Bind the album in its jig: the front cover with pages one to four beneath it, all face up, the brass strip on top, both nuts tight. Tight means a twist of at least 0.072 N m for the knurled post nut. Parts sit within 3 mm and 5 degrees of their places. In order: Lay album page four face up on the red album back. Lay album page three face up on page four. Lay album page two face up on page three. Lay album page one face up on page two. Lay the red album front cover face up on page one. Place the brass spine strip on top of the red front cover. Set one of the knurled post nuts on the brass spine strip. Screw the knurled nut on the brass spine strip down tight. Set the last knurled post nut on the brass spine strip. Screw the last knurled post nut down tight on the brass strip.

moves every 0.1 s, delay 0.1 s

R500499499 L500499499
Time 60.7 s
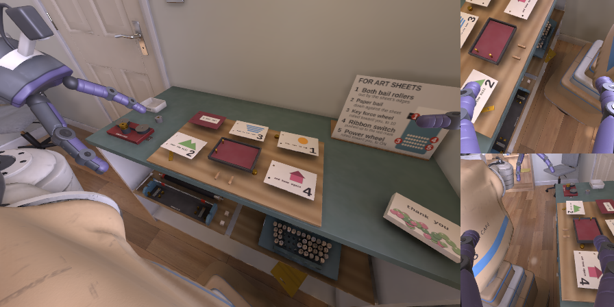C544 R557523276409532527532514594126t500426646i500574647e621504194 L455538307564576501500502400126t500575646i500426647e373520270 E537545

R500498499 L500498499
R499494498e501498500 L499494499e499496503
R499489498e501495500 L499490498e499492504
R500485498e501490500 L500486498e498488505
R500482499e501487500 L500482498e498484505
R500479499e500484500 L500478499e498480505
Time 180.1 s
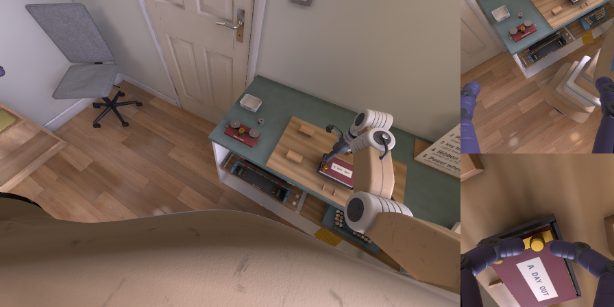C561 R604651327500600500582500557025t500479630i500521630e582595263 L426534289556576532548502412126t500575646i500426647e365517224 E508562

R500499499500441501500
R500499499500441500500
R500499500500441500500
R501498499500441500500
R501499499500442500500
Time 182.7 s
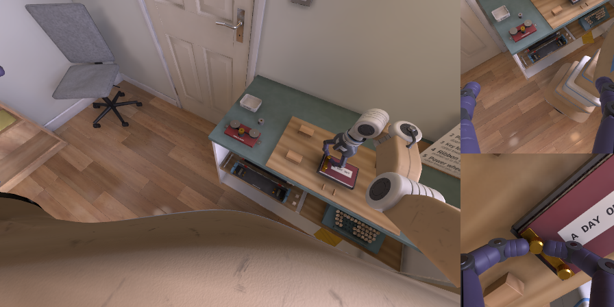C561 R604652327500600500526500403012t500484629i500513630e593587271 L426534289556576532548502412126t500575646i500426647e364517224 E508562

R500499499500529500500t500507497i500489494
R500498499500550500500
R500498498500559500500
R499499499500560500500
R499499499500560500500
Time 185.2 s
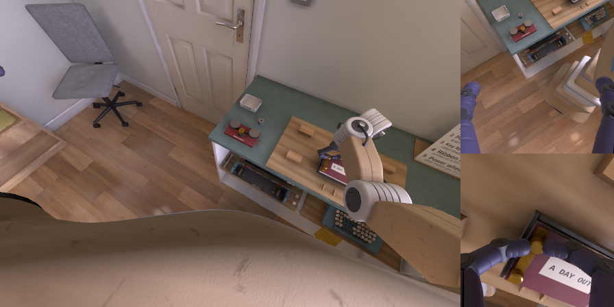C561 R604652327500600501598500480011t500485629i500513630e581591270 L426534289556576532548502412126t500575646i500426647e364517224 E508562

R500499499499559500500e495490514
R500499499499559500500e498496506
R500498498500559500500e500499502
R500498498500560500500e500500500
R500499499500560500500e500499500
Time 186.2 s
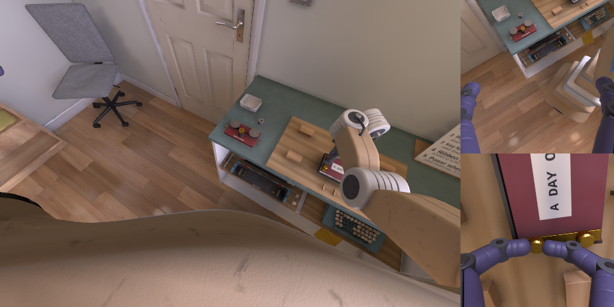C562 R604652327500600500426500432011t500485629i500512630e579587276 L426534289556576532548502412126t500575646i500426647e365517224 E508562

hold
R500499498500501500500
hold
hold
R500498499t500505498i500493497
R500497499t500501499i500498499
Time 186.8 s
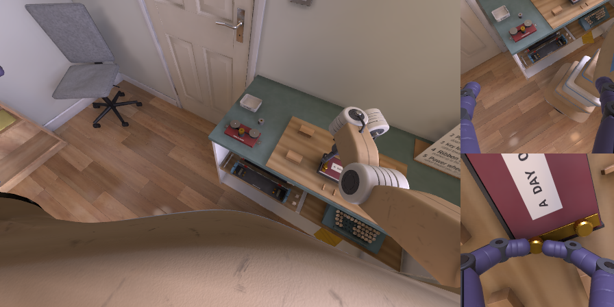C562 R604652327500600500416500446011t500485629i500512630e578585277 L426534289556576532548502412126t500575646i500426647e365517224 E508562

R501496499t500499500i500501500
R501495499500496500500t500497500i500504500e505503495
R501495499500476500500t500494500i500507500e509509488
R501497498500455500500t500495500i500507500
R501498498501443500500t500498500
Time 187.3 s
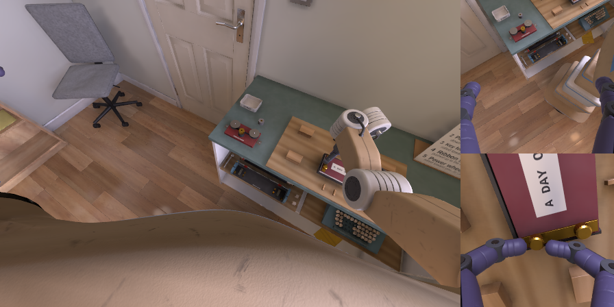C562 R604651327500600499432500427021t500480630i500517630e580587275 L426534289556576532548502412126t500575646i500426647e365517224 E508562

R501499499501442501500i500502500
R501499499500442501500
R502499499500442500500
R501499499501442500500
R501499499501441501500
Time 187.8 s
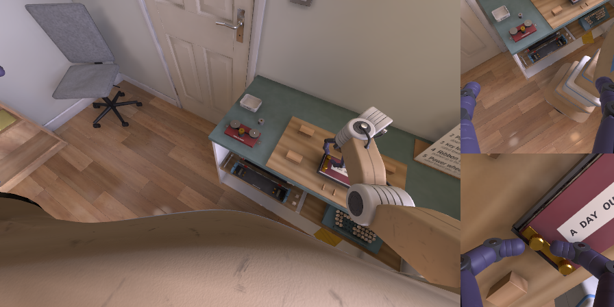C562 R604651327501600499532499405025t500479630i500520630e583592268 L426534289556576532548502412126t500575646i500426647e365517224 E508562

R501499499500442501500
R501499499501441500500
R500499499501441500500
R500499500500442501500
R501499500500443501500
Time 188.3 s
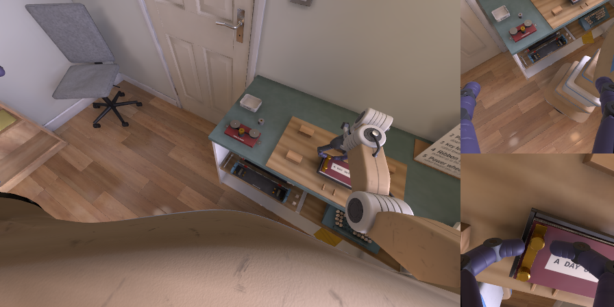C562 R604651327501600500597499475025t500479630i500520630e583594264 L426534289556576532548502412126t500575646i500426647e365517224 E508562

R501499499500442500500
R501499499501442500500
R500499499500442501500
R500499499500443501500
R500499499500442500500
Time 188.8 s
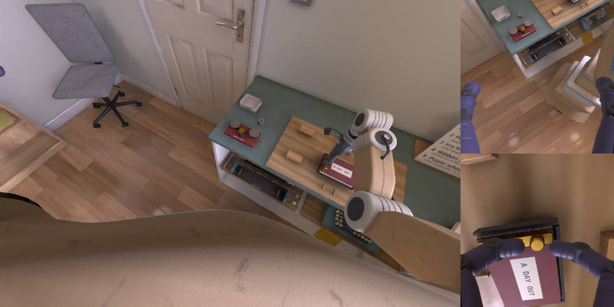C561 R604651327500600500560500580025t500479630i500520630e582595263 L426534289556576532548502412126t500575646i500426647e365517224 E508562

R501499499500441500500
R501499499500442500500
R500499499500443501500
R500499499500443501500
R500499499500441500500
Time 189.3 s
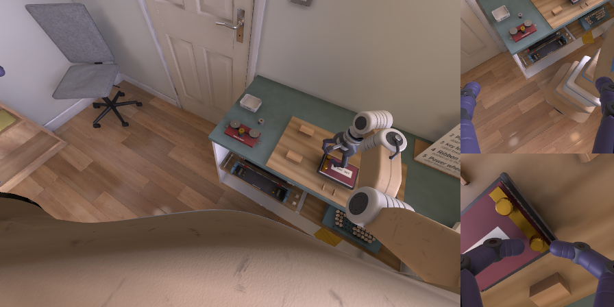C561 R604651327500600500467500595025t500479630i500520630e583594265 L426534289556576532548502412126t500575646i500426647e365517224 E508562

R501498499500441500500
R501498499500442500500
R500499499500441500500
R500499499500442500500
R501499498499442500500
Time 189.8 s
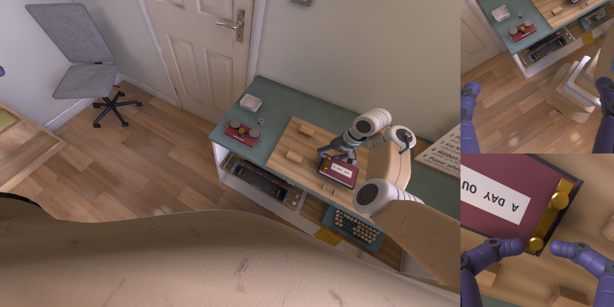C562 R604651327501600500400501504025t500479630i500520630e587590268 L426534289556576532548502412126t500575646i500426647e364517224 E508562

R501498498499441500500e507494506
R501498499500442501500e500499501
R500499499500443501500e500500500
R500499498500442500500e501499500
R501501498500441500500e503499500
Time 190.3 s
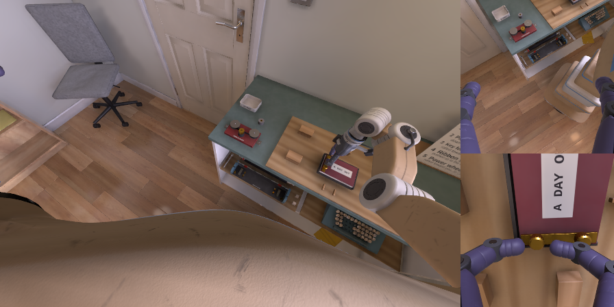C562 R604651327500600500441500419025t500479630i500520630e590588270 L426534289556576532548502412126t500575646i500426647e364517224 E508562

R501502499500444500500t500505500i500496500e507497501
R501502499500466500500
R501502499t500505500i500496500
Ri500496500
Rt500497500i500496500
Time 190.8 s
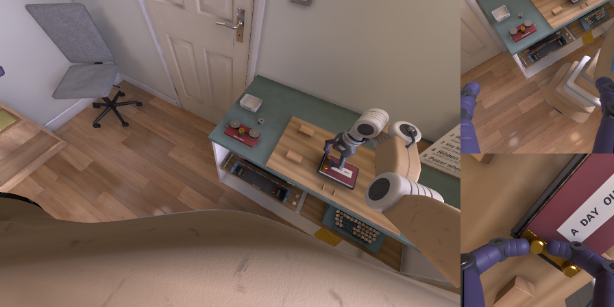C562 R604652327500600500511500401016t500484630i500516630e592587271 L426534289556576532548502412126t500575646i500426647e364517224 E508562

Ri500496500
Ri500498500
Rt500505498i500495497
Rt500510496i500489493
Rt500512494i500484490
R500498499500509500500
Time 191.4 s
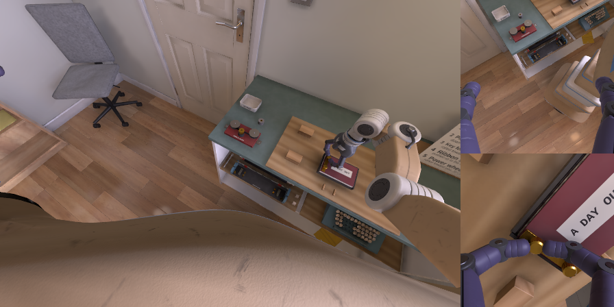C561 R604652327500600500511500401011t500485629i500513629e592587271 L426534289556576532548502412126t500575646i500426647e364517224 E508562

R500498499500531500500t500510495i500484491
R499499499501551500500
R499499498500558500500
R499498498500560500500
R499499499500561500500
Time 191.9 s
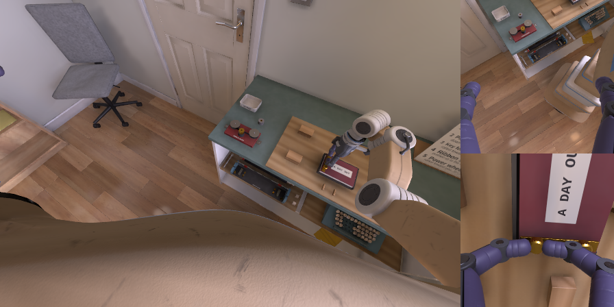C562 R604652327500600500441500419010t500486629i500512630e588590268 L426534289556576532548502412126t500575646i500426647e364517224 E508562

R499499499500560499500
R499499499500559499500
R499499499500560500500
R499499499500560500500
R499499499500559500500
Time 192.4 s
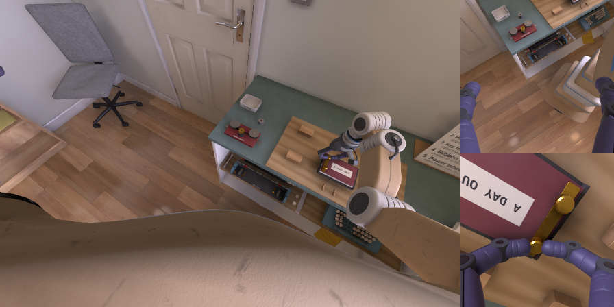C562 R604652327499600500401500517010t500486629i500512630e583594265 L426534289556576532548502412126t500575646i500426647e364517224 E508562

R499499499500559499500
R499499499500559499500
R499499499500561500500
R499499499500560500500
R499499499500559500500
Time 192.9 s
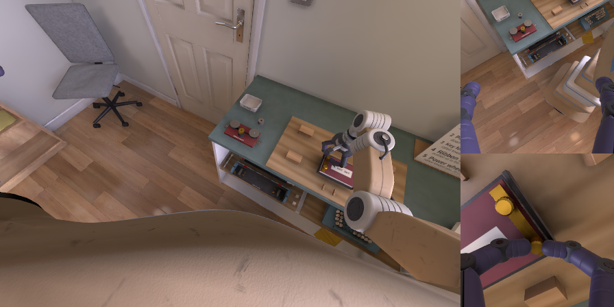C562 R604652327499600500472500596010t500486629i500512630e582595263 L426534289556576532548502412126t500575646i500426647e364517224 E508562

R499499499500559499500
R499499499500560499500
R500499499500560500500
R500499499500560500500
R500499499500559500500e499493512
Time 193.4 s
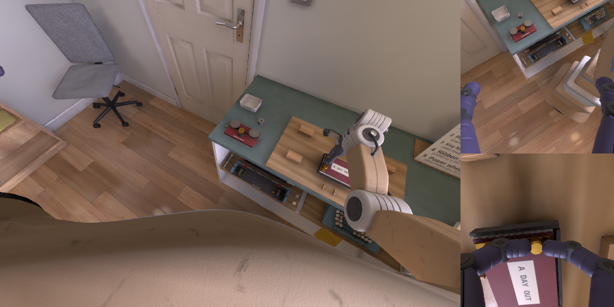C561 R604652327500600500573500568010t500486629i500512630e582594264 L426534289556576532548502412126t500575646i500426647e364517224 E508562

R500499499500559500500
R500499499499560500500
R500499499499560500500
R500499499499560499500
R500499499499560499500
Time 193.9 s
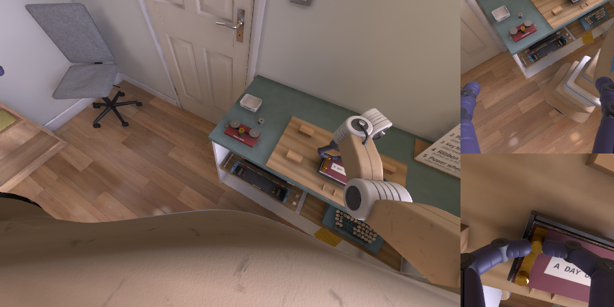C561 R605652327499600500594501466010t500486629i500512630e581590271 L426534289556576532548502412126t500575646i500426647e364517224 E508562

R499499498500560500500e496493509
R499499498500560500500e498498502
R499499498499551500500e500500500
R499499498499528500500
hold
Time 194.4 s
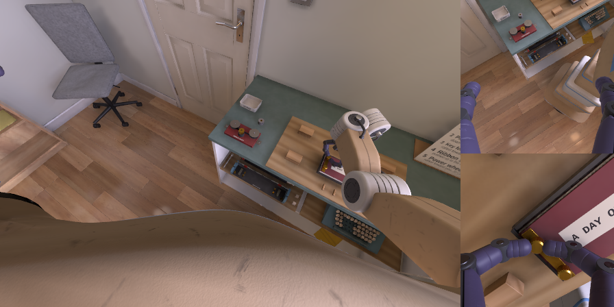C561 R604652327500600500522500403010t500486629i500513630e580588274 L426534289556576532548502412126t500575646i500426647e364517224 E508562

R500499499500501500500
hold
R500499499500506500500
R500499499500522500500e499500500
R501499499500529500500
